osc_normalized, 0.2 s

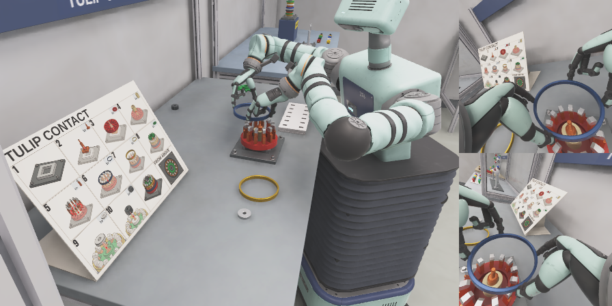R 496 -79 143, -8 41 -91, 98 21 0, 44, tips 11 1 105, 11 78 105, 5 37 56. L 475 21 142, 10 -41 -91, -98 -22 -1, 44, tips 10 -1 104, 11 -77 105, 5 -37 56. Base. Camera 749 912 563, -17 -84 -51, -98 20 1

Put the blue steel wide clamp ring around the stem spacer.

[-0.142, 0.024, -0.030, -0.001, -0.012, -0.032, 0.28, 0.000, 0.000, 0.000, 0.000, 0.000, 0.000, 0.000, 0.000, 0.000, -0.131, 0.026, -0.032, -0.001, -0.001, -0.034, 0.28, 0.000, 0.000, 0.000, 0.000, 0.000, 0.000, 0.000, 0.000, 0.000, 0.000, 0.000, 0.000]
